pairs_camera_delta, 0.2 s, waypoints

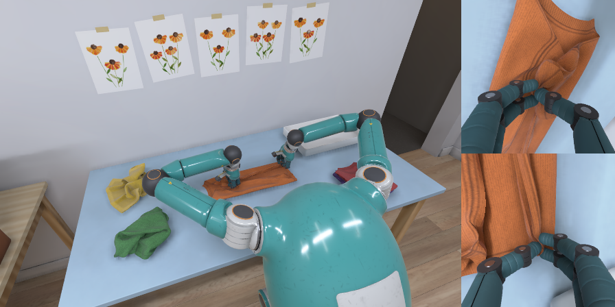R 266 51 1256, -7 51 86, -30 -83 47, 0, tips 0 -4 141, 12 9 145, -12 9 145. L 0 132 1135, -3 55 84, -58 -69 43, 0, tips 0 4 141, 12 -8 145, -12 -6 144. Base. Camera 843, -6 -80 -60

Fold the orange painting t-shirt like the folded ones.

R: position x=+1 y=+5 z=+3 rotation rx=+1.6 ry=-0.2 rz=+0.1 thumb thumb_x=+0 thumb_y=+22 thumb_z=-14 index index_x=+0 index_y=-20 index_z=-11 middle middle_x=+0 middle_y=-21 middle_z=-11 | L: position x=+2 y=+15 z=+7 rotation rx=+1.2 ry=-1.6 rz=-2.2 thumb thumb_x=+0 thumb_y=-23 thumb_z=-15 index index_x=+0 index_y=+21 index_z=-10 middle middle_x=+0 middle_y=+19 middle_z=-10
